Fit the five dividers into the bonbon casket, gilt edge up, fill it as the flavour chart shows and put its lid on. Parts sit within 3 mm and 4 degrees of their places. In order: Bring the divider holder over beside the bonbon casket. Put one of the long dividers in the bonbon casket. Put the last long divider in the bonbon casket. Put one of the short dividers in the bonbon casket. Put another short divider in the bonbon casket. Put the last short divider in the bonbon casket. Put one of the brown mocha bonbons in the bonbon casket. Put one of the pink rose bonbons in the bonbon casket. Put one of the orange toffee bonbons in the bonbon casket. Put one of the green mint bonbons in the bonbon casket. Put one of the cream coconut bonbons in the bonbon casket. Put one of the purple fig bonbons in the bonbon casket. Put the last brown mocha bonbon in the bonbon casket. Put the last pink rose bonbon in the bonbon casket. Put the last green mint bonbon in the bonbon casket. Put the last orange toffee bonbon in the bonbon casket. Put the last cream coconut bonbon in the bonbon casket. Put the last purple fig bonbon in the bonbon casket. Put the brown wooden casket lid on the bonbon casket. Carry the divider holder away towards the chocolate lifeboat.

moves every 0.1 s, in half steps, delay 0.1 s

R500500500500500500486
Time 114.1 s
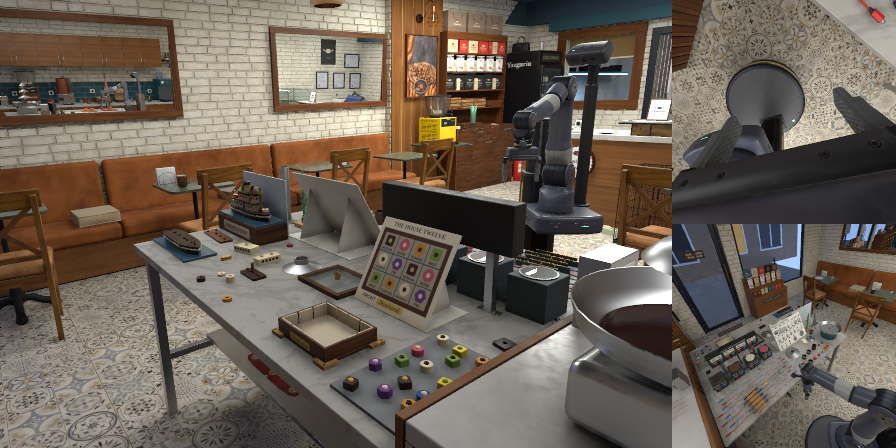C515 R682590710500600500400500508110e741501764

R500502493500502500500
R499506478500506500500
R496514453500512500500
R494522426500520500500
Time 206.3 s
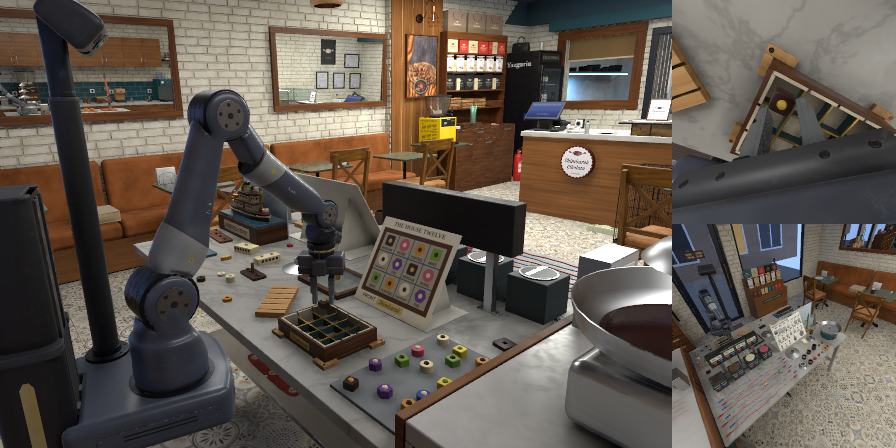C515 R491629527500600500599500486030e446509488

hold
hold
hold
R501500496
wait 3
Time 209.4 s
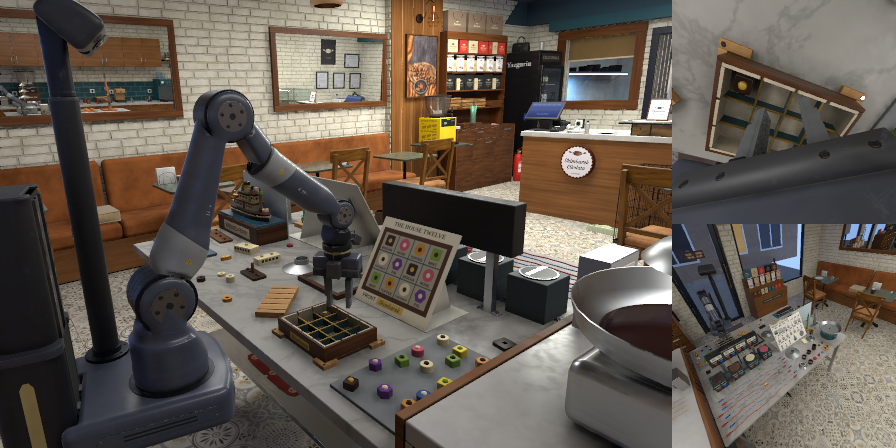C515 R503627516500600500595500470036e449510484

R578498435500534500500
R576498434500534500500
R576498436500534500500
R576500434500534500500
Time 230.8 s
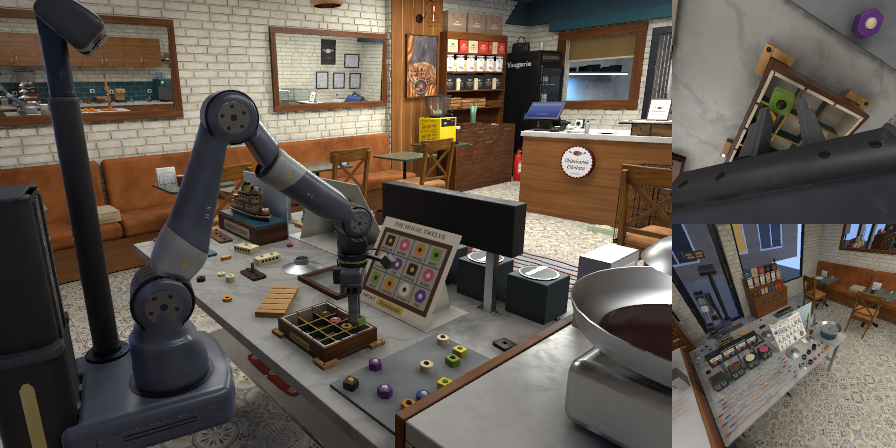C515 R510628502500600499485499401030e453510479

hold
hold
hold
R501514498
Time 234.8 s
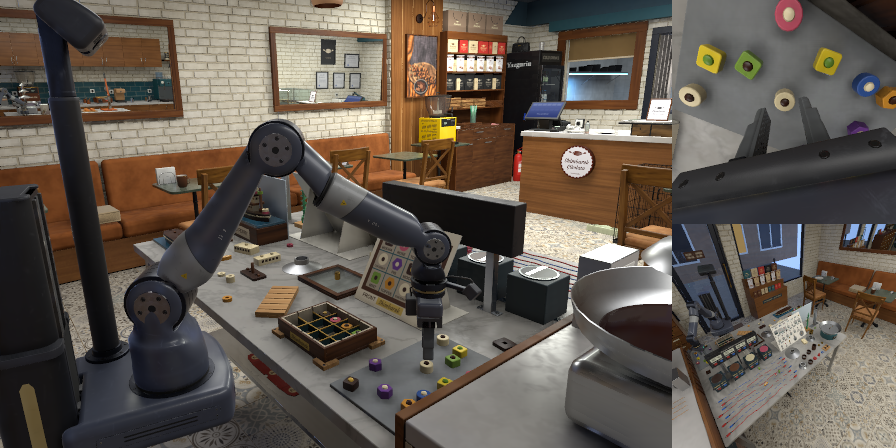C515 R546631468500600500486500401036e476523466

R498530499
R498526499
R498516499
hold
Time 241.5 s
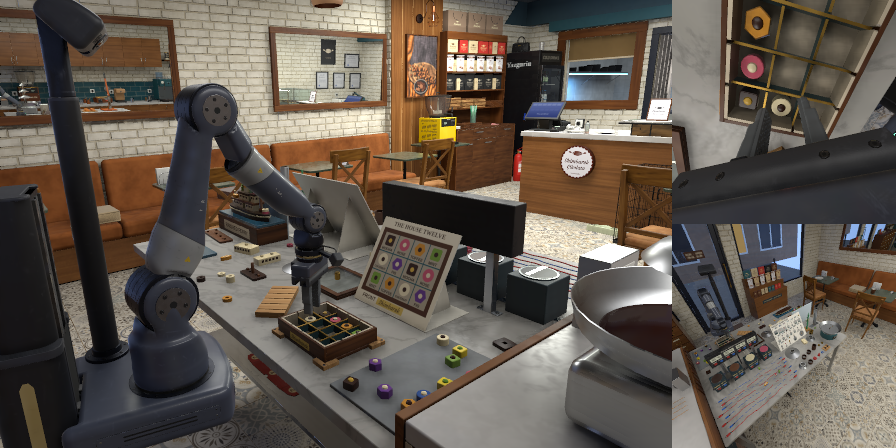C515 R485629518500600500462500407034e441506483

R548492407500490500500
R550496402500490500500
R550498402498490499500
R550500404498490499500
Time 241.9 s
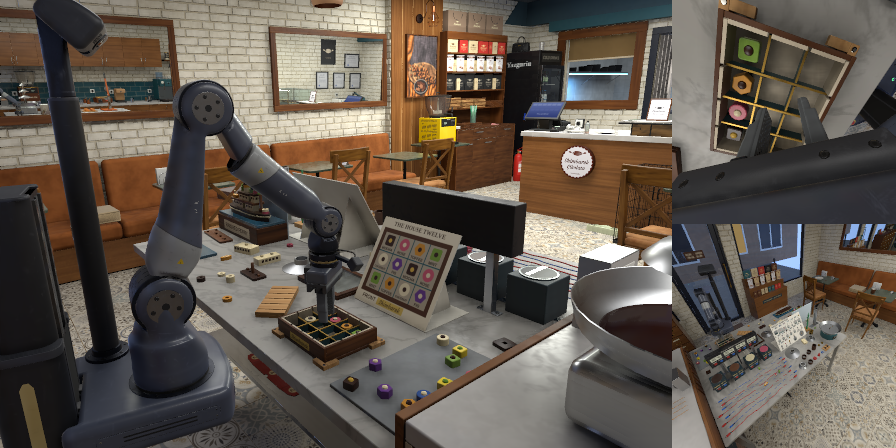C515 R495626499499600501468500405034e442506475

R550500404498490499500
R550500404498490499500
R550500404498488499500
R550500402499488497500
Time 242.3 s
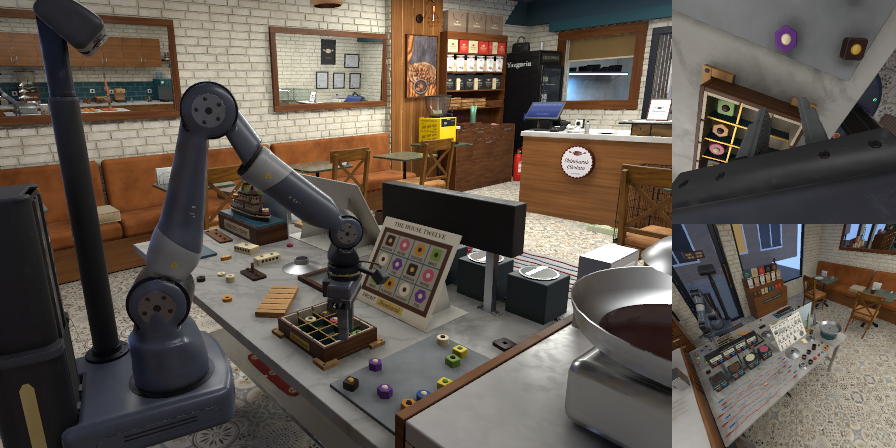C515 R506626479499600500475500403034e447507469

R550502402498490499500
R548504407498490499500
R541510420498490499500
R532514437498492499500
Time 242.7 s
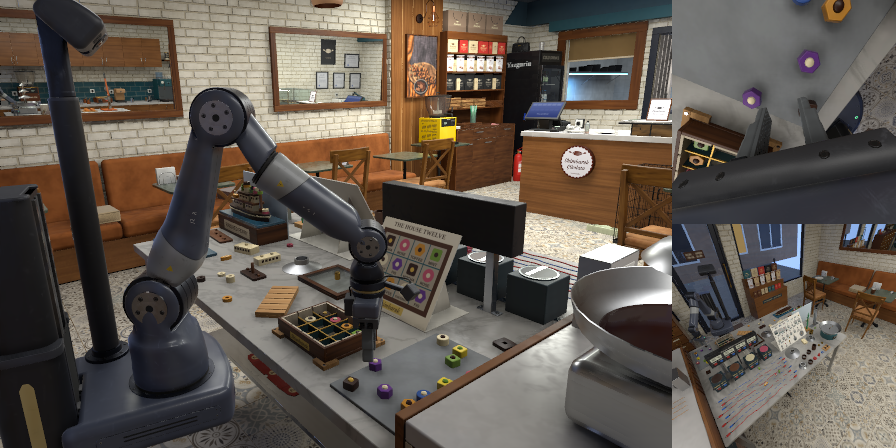C515 R517627458500600500484500401034e455510461

R521518459
R510520480500498500500
R505514493
hold
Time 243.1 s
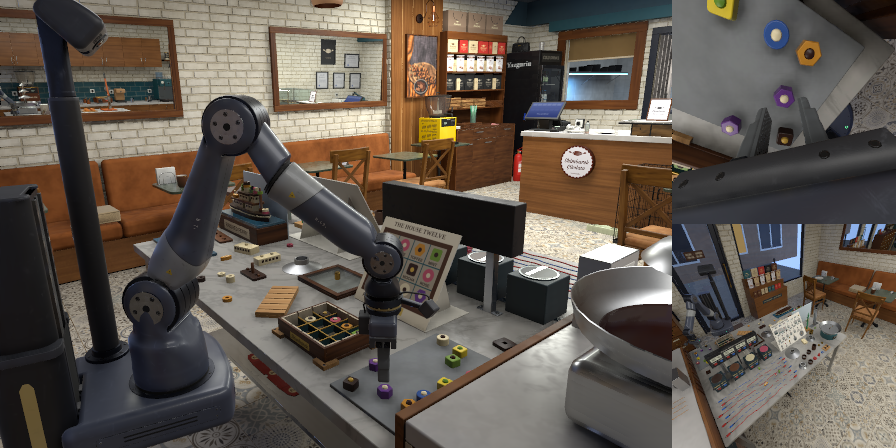C515 R522631448500600500488500401034e461513457

R498500499
R497500501
hold
hold
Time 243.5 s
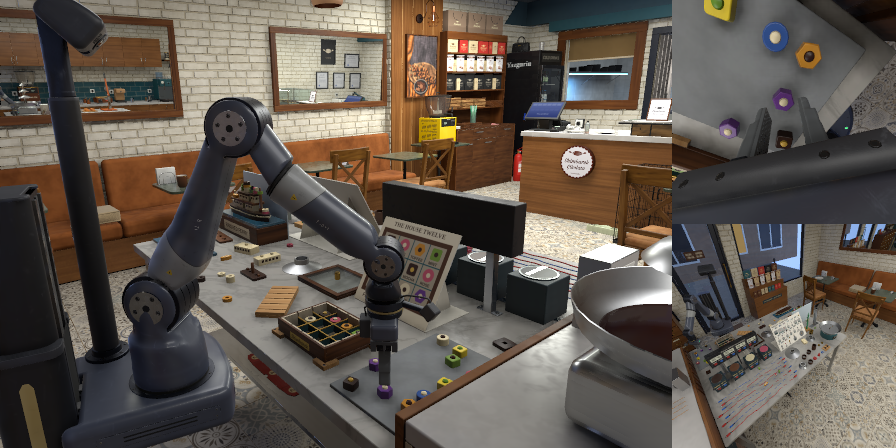C515 R522631448500600500488500401034e461513457

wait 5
R497512501
R497524501
R500528500
R501526498
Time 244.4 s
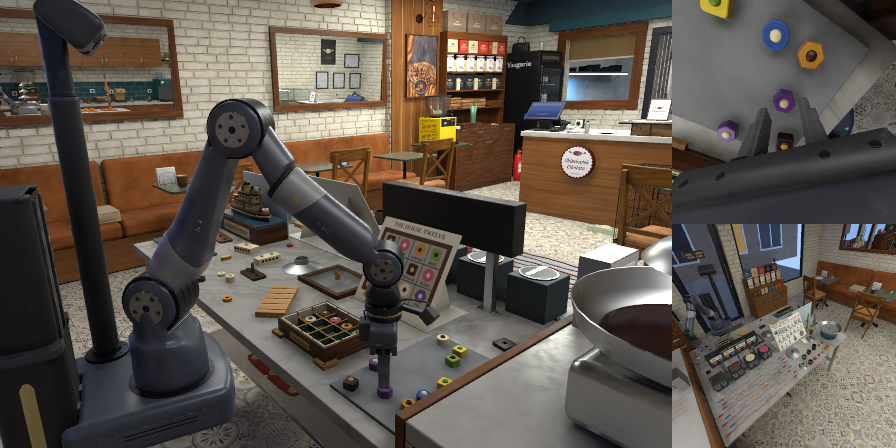C515 R522634448500600500488500401034e463514457

R500516500
R498506499
hold
hold
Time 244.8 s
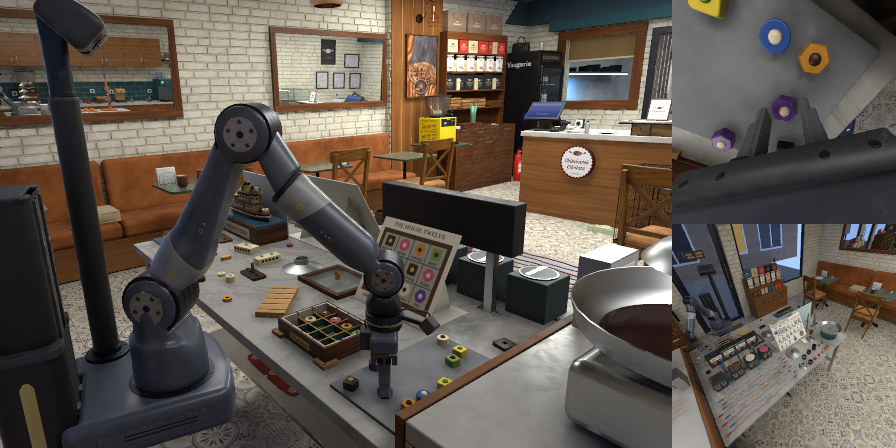C515 R522638448500600500488500401034e466516456

R500498500501498498497
R500498500500498500496
R500498500500500500500
hold
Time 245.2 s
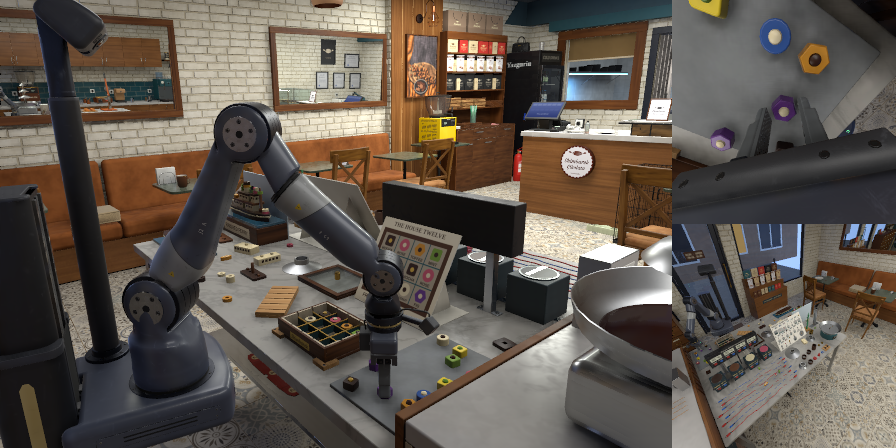C515 R522638448500600500489500401034e465516456

hold
R498500499
R498500499500500500497
hold
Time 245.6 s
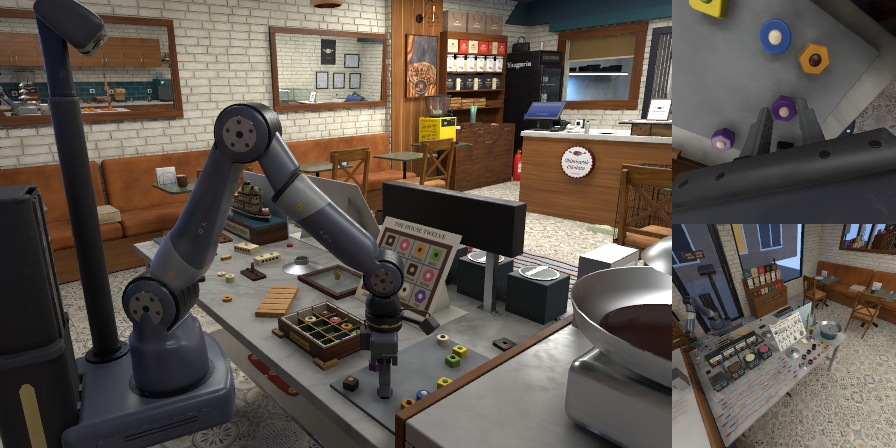C515 R522638448500600500488500401030e465516456

R500498500500500500497
hold
hold
R498500499
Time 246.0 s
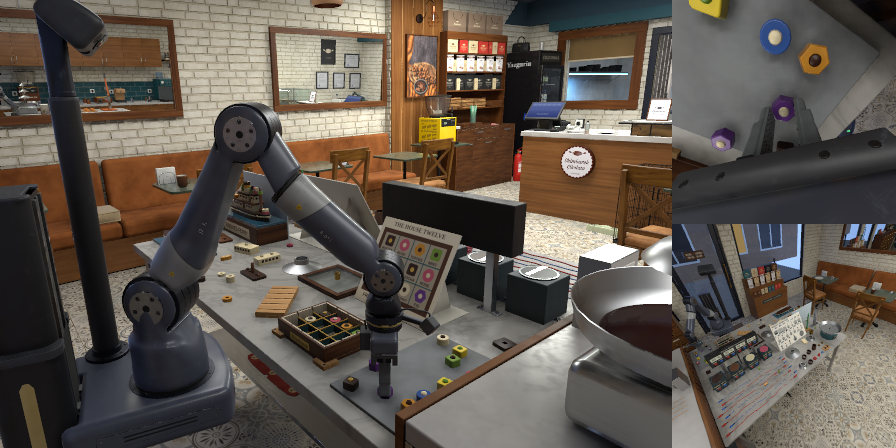C515 R522638448500600500488500401025e465516456

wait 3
R497484501
R497468503
R492450514500498500500
R483438532500496500500
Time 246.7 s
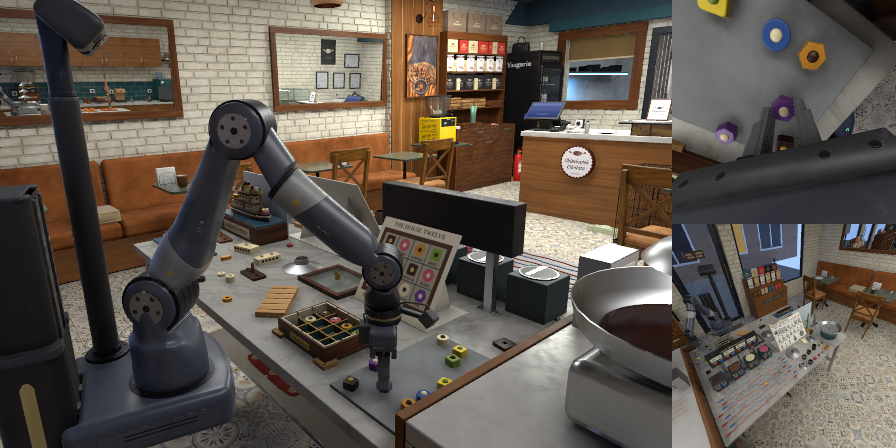C515 R521634449500600500488500401025e463514457

R469444561500494500500
R458462582500492500500
R454482593500490500500
R450492596500490500500
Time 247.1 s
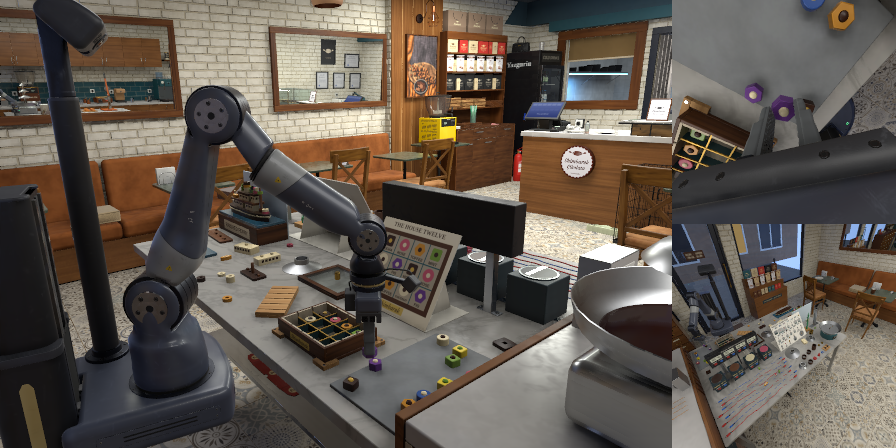C515 R515623463500600500494500400025e452508463

R450498598500490500500
R450500598502490501500
R450502598501490503500
R451502599502490501500
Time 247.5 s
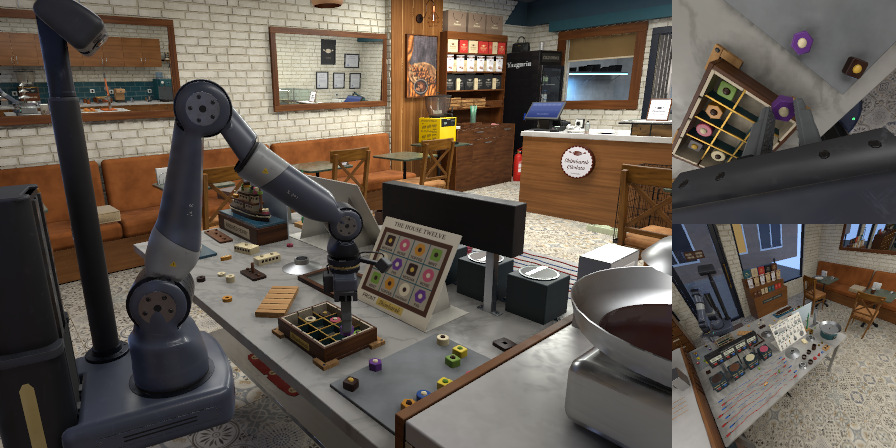C515 R504623485500600499501499400025e444506469

R451504599502490501500
R451506595502490501500
R460512583502492501500
R468518569502492501500
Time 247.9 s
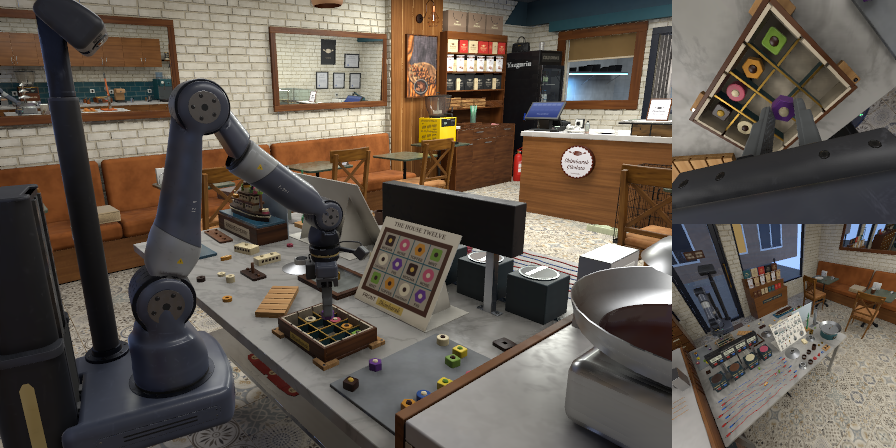C515 R493624505500600499509499400025e440505476

R481522542
R489522522
R495514507500498500500
R500508500
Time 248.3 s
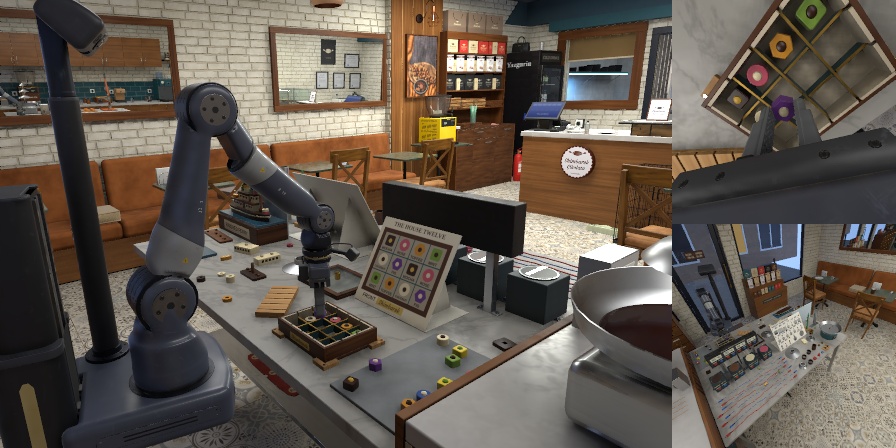C515 R489628513500600499512499401025e442506481

R501502498
R501500498502500501500
hold
hold
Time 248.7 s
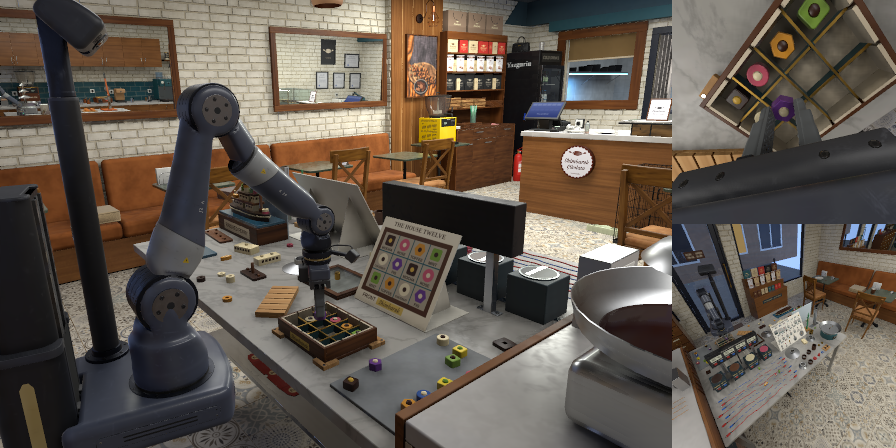C515 R490629513500600500512500401025e443507481

R501514498
R499528497
R499530497
R499522497
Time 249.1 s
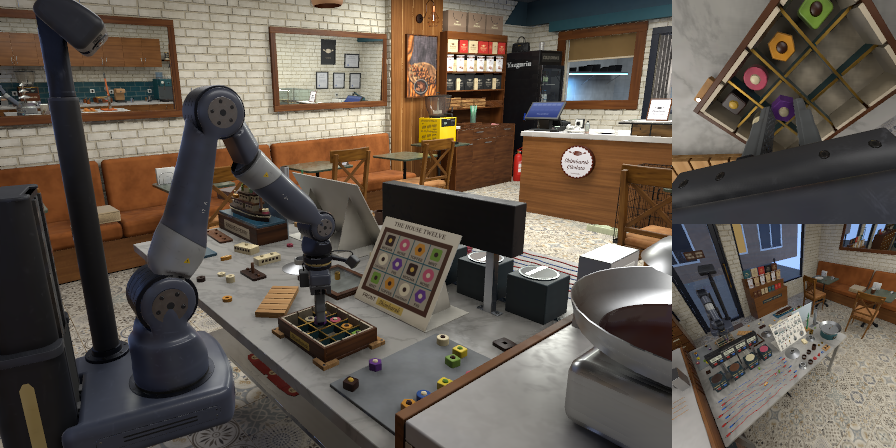C515 R490633513500600500512500401025e445508483

R501512498
R500504500500500500503
R500500500
hold
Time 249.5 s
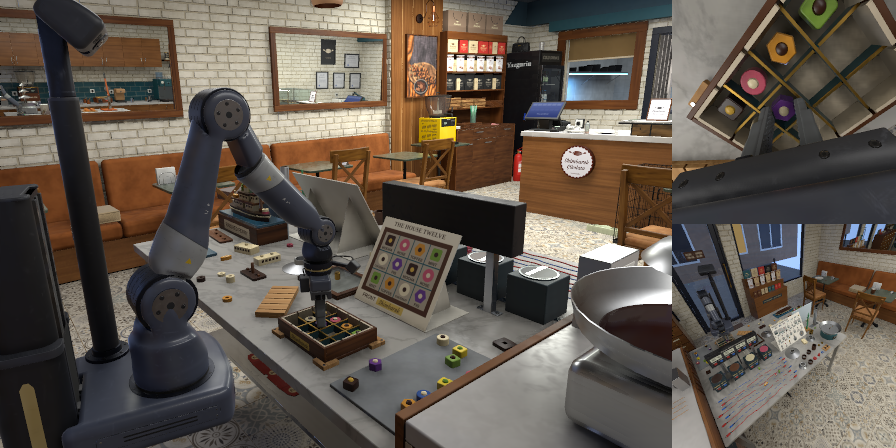C515 R490635513500600500512500401028e447509484

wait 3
R499486497
R499474497500500500505
R503466488500498500500
R506466474500492500500
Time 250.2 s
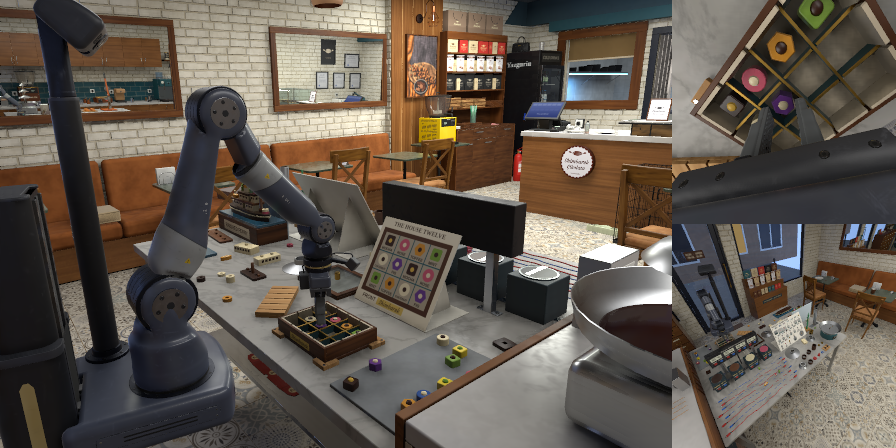C515 R490633513500600500512500401029e445508483

R513472447500484500500
R520482424500476500500
R524490415500470500500
R524494413498466499500
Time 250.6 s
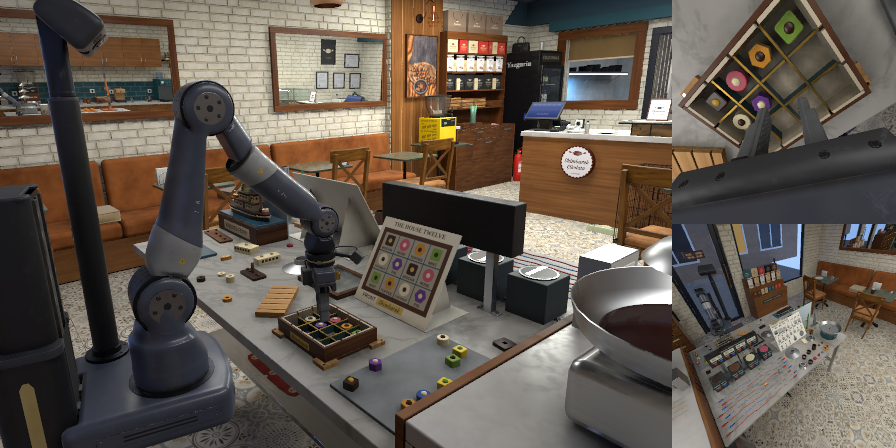C515 R492627503500600500523500403033e441505476

R523498412498466499500
R523500410500466500500
R525500411500464500500
R524500413498466499500
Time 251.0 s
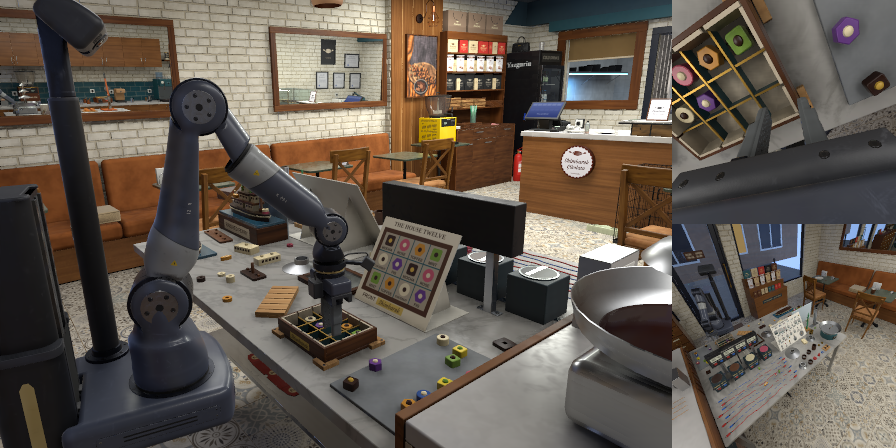C515 R498626484500600501547501412033e442505470

R524502413498466499500
R524506413498466499500
R521510422498468499500
R517514436498474499500
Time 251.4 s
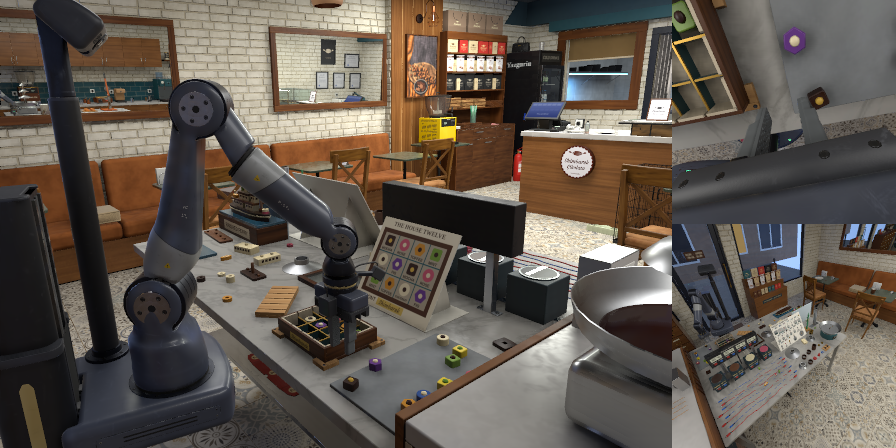C515 R503627465500600501568501427033e445506464

R510518459498482499500
R506518481
R503514493
R501506498500500500500
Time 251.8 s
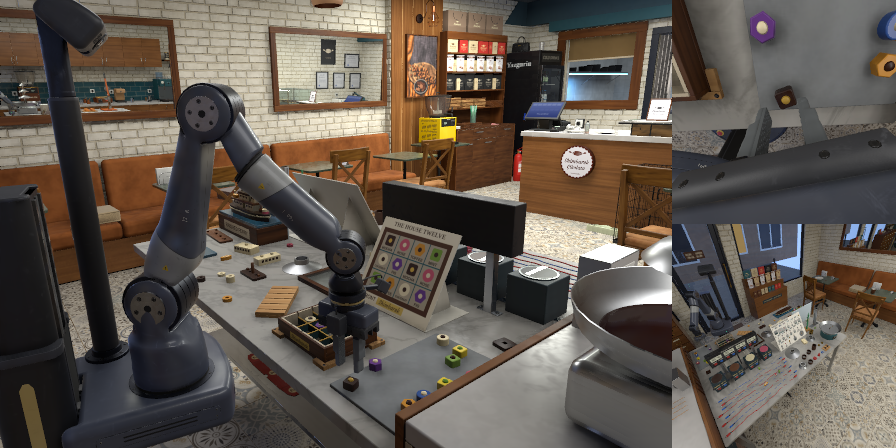C515 R506630455500600500578500437033e450508460

hold
hold
R500512500500492500500
R500524500500486500500
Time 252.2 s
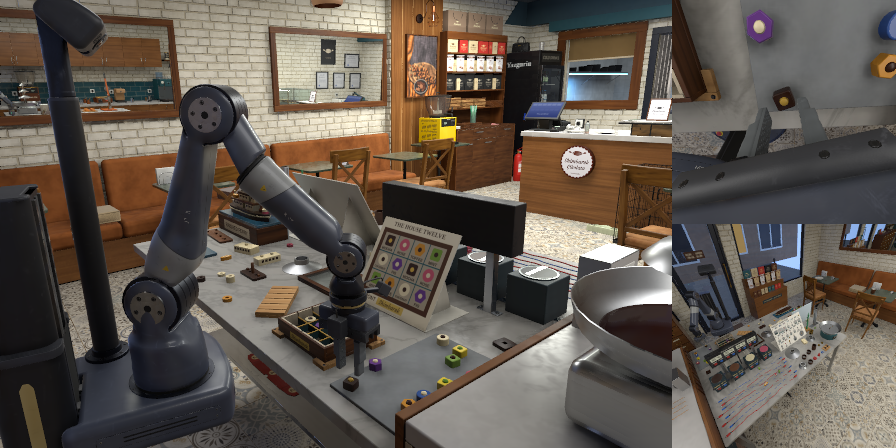C515 R506632455500600500578500438033e451508460

R502530501500490500500
R502526501
R500516500
hold
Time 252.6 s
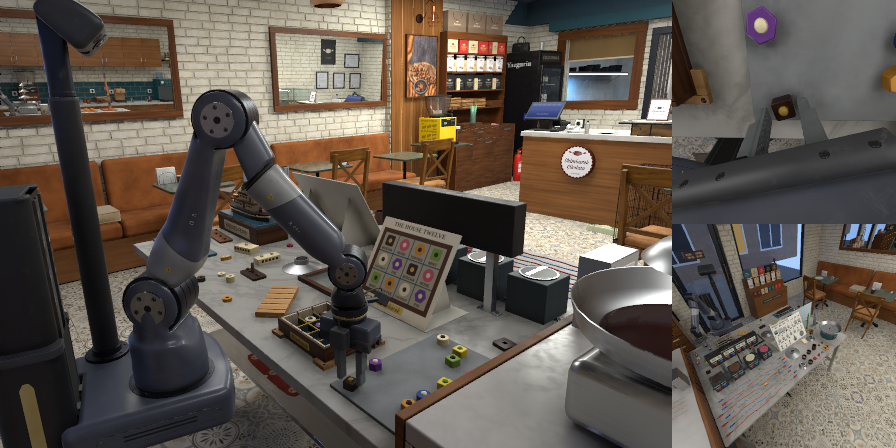C515 R506638455500600500582500442033e456510460

R500500500
R500500500500498500497
R498500499500498500496
hold
